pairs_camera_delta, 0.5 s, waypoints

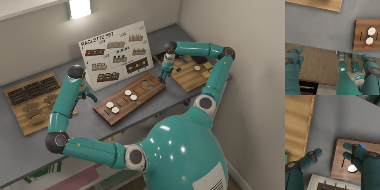R 138 -100 1870, -5 64 76, -58 61 -55, 46, tips 0 -32 145, 12 32 147, -12 31 147. L -288 59 1528, -4 64 76, 78 -46 43, 126, tips 0 75 145, 12 -74 147, -12 -74 147. Base. Camera 1431, 4 -65 -76

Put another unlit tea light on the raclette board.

R: position x=+165 y=-80 z=+77 rotation rx=+0.2 ry=+0.8 rz=+0.0 grip=+1 thumb thumb_x=+0 thumb_y=+0 thumb_z=+0 index index_x=+0 index_y=+0 index_z=+0 middle middle_x=+0 middle_y=+1 middle_z=+0 | L: position x=+0 y=+0 z=+0
